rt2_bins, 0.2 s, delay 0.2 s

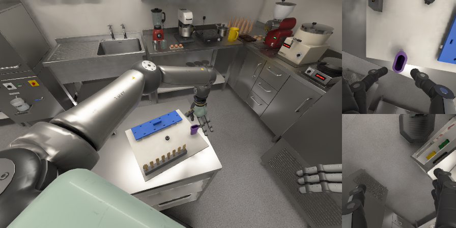R 378 -306 366, 0 0 -100, 0 100 0, 126, tips 0 -75 145, 23 74 147, 0 74 147, -23 74 147. L 651 118 126, -3 -2 -100, 50 86 -3, 44, tips 0 32 145, 23 -103 129, 0 -30 147, -23 -101 131. Base. Head 25 47. Camera 128 32 752, 61 29 -74, 43 -90 0

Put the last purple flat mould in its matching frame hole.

0 128 128 128 128 128 128 0 128 128 128 128 128 128 128 128 128 128 128 128 127 129 128 128 128 128 166 128 128 128 128 128 128 128 128 128 128 128 128 128 128 128 128 128
